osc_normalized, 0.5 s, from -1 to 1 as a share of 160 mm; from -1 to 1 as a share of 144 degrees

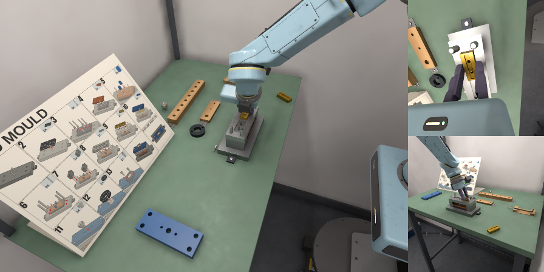R 574 12 90, 1 -35 -94, -100 -1 -1, 22. Camera 440 576 570, 33 -62 -71, -91 -41 -6

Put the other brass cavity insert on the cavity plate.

[-0.002, 0.002, 0.005, 0.000, 0.000, 0.000, -0.01]
